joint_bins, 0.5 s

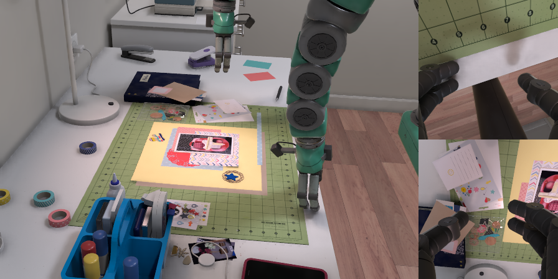R joints 3 12 8 19 -16 22 -106, 640 -349 925, 1 -4 -100, -18 98 -4, 45, tips 0 -31 146, 12 30 146, -12 31 147. L joints -20 9 6 33 9 10 84, 385 13 775, -21 -19 -96, -21 -95 24, 67, tips 0 43 143, 12 -40 144, -12 -43 144. Camera 529 900 1377, 9 -87 -49, -99 -13 4

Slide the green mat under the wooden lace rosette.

128 128 128 128 128 128 128 92 128 128 128 128 128 128 128 128 128 126 121 121 127 133 134 135 197 128 136 130 128 116 130 128 120 130
